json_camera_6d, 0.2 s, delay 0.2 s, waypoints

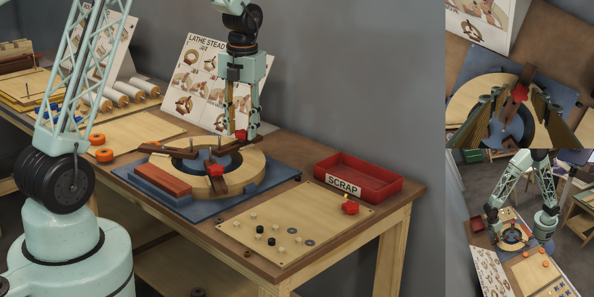R 56 -59 1839, 0 90 43, 86 22 -46, 58. Camera 827, -1 -90 -43
{"arm": {"position": [0.056, -0.059, 1.839], "rotation": [0.514, -0.373, 0.773, 0.858, 0.218, -0.465], "gripper": 0.058}}

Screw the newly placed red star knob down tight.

{"arm": {"position": [0.057, -0.059, 1.839], "rotation": [-0.052, -0.430, 0.901, 0.999, -0.025, 0.046], "gripper": 0.058}}
